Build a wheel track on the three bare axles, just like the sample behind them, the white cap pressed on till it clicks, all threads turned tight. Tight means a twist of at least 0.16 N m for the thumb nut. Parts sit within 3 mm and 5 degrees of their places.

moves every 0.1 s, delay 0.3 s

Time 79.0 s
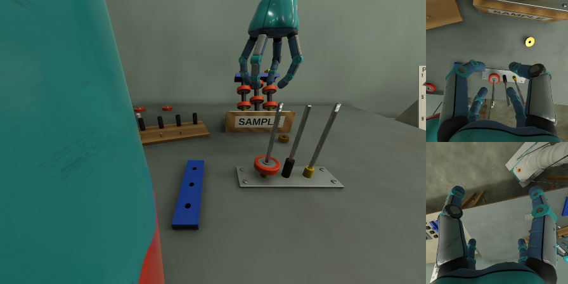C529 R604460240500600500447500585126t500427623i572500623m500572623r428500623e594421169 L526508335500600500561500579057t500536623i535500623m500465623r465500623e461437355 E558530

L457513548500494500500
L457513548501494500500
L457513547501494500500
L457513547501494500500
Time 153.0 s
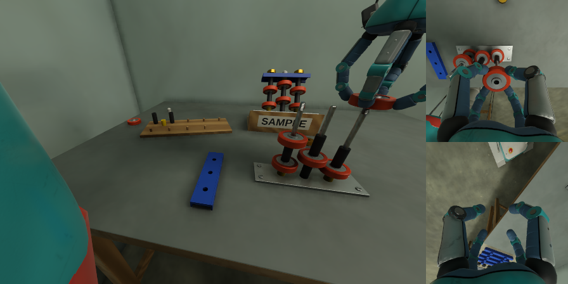C529 R601497231500600500541500591057t500465623i535500623m500535623r465500623e609424162 L559510305500600500583500556041t500527622i528500623m500472623r473500623e492454333 E544530

L500501500
L500511500
L499523499
L499531499t500487495i480501492m501519493r519501493
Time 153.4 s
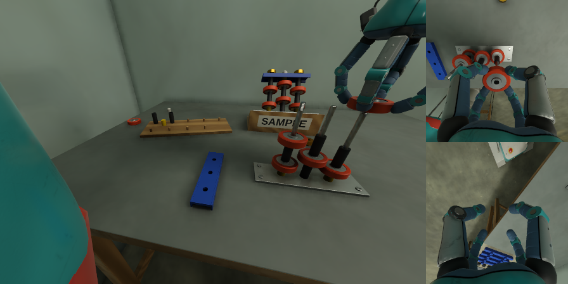C529 R601497231500600500541500591057t500465623i535500623m500535623r465500623e609424161 L559511305500600500583500556041t500527622i528500623m500472623r473500623e493455333 E544530

L500532500t500490497i485500495m501514495r515500495
L499524499t500497499i495500499m500505499r505500499
L499515499t500501500i501500500m500499500r499500500
L499506499t500502500i502500500m500498500r498500500
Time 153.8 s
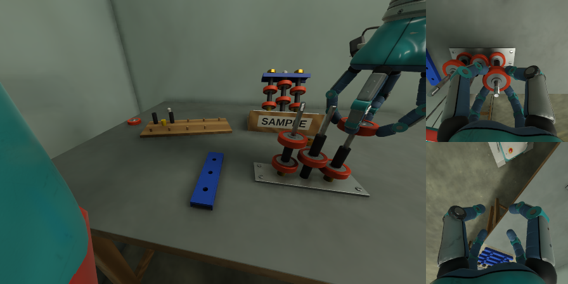C529 R601497231500600500541500591057t500465623i535500623m500535623r465500623e609424161 L560521305500600500583500556041t500527622i528500623m500472622r473500623e493459333 E544530

L500500500t500503500i503500500m500497500r497500500
L500488500t500504500i504500500m500496500r496500500
L500475500t500505500i505500500m500495500r494500500
L499460499
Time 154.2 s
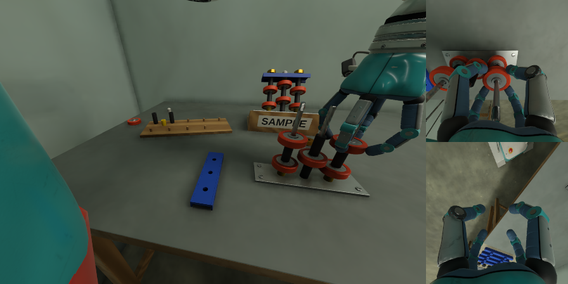C529 R601497231500600500541500591057t500465623i535500623m500535623r465500623e609424161 L559528305500600500583500556046t500529623i530500623m500470623r471500623e494464333 E544530

L498452500t500503500
L493454504500501500500
L485464510500503500500t500496500i496500500m500504500r505500499
L470481520500505500500t500489500i488500500m500512500r513500499
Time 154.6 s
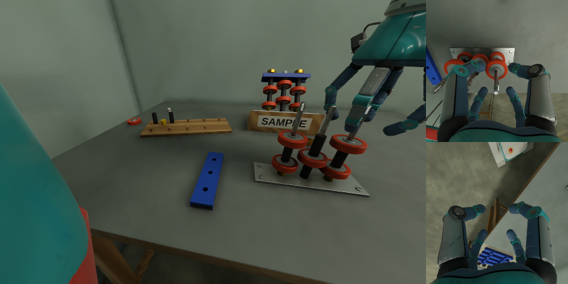C529 R601497231500600500541500591057t500465623i535500623m500535623r465500623e609424161 L559516305500600500583500556055t500534623i535500623m500465623r466500624e493459333 E544530

L458496530500506500500t500489500i488500500r512500500
L449506536500507500500t500489500i488500500m500512500r511500500
L446510538500507501500t500497499i494500498m500505498r505500498
L446512538500507501500t500498500i497500500m500503500r503500500
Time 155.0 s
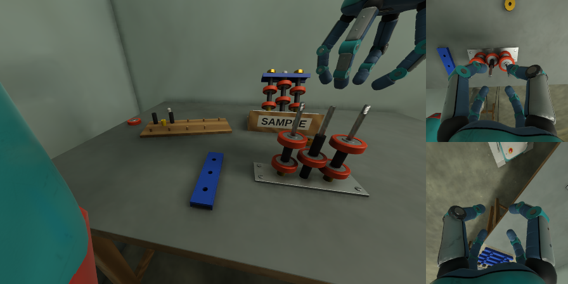C529 R601498231500600500541500591057t500465623i535500623m500535623r465500623e609424162 L550504311500600500586499552043t500528623i529500623m500471623r472500623e485451337 E544530

L446513538499507500500t500498500i496500499m500504499r504500499
L446514538499507500500t500492498i489500496m500511496r511500496
L446514538500507501500t500501500i499500500m500501500r501500500e442503502
L447514538500507501500t500496499i494500498m500506498r506500498e444500497
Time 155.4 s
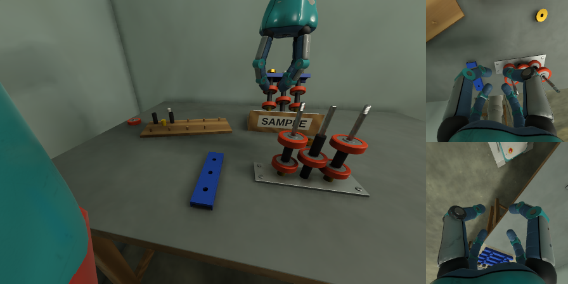C529 R601497231500600500541500591057t500465623i535500623m500535623r465500623e609424161 L528509328500600500590500543030t500522623i521500623m500479623r479500622e461454347 E544530

L447513538500508500500t500503501i504500502m500495502r495500502e447501493
L446514538500508500500t500497499i496500499m500503499r503500499e449500489
L446514538500507500500t500501501i504500502m500496502r496500502e453498486
L447514538500507500500
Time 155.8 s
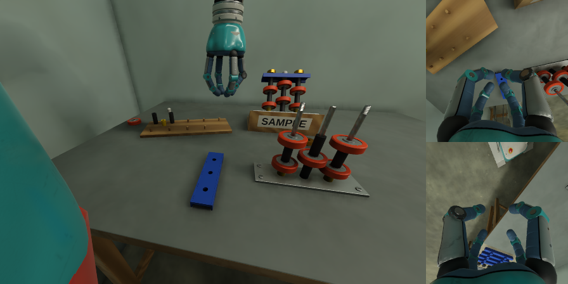C529 R601498231500600500541500591057t500465623i535500623m500535623r465500623e609424162 L505515345500600500594500533020t500518622i515500621m500485621r485500621e436455348 E544530

L447513538501507500500r496500502
L449513537501507500500
L453512534500507500500
L462509528500506500500
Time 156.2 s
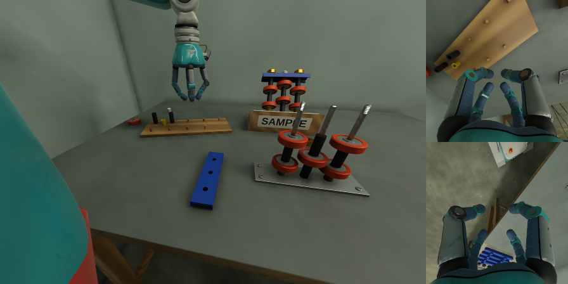C529 R601497231500600500541500591057t500465623i535500623m500535623r465500623e609424162 L482522361500600500597500523023t500519623i518500623m500482623r482500623e415455342 E544530

L471507520500504500500
L484503511
hold
hold
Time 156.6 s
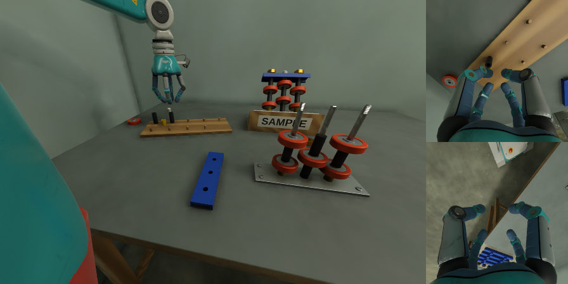C529 R601497231500600500541500591057t500465623i535500623m500535623r465500623e609424161 L464527375500600500599500514024t500519623i519500623m500481623r481500623e405454337 E544530

hold
hold
hold
L501499499
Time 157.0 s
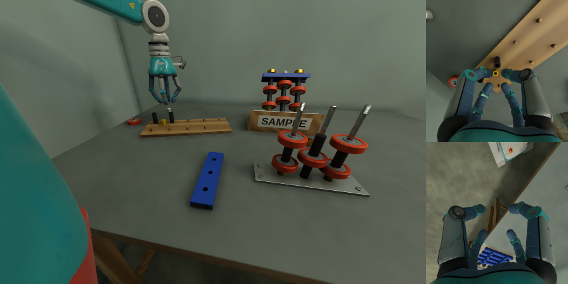C529 R601497231500600500541500591057t500465623i535500623m500535623r465500623e609424161 L461527377500600500599500513024t500519623i519500623m500481623r481500623e404454336 E544530

hold
hold
hold
L501505502500492500500
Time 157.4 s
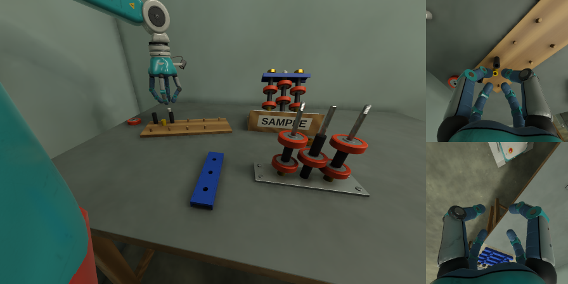C529 R601497231500600500541500591057t500465623i535500623m500535623r465500623e609424161 L461528376500600500599500513024t500519623i519500623m500481623r481500623e404454336 E544530

L502511503500483500500
L501514503500479500500
L500514502500479500500
L500514501500481500500
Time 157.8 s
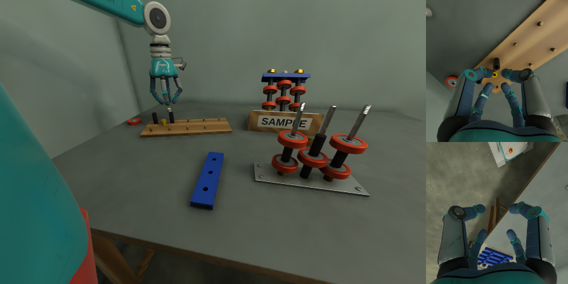C529 R601497231500600500541500591057t500465623i535500623m500535623r465500623e609424162 L462529377500600500598500521024t500519623i519500623m500481623r481500623e404455337 E544530

L500515500500484501500t500496500i496500500m500503500r504500500
L500515500501490500500i495500500m500504500r505500500
L500513500t500496500i495500500m500504500r505500500
L499507499500500500500t500496500i495500500m500505500r506500500
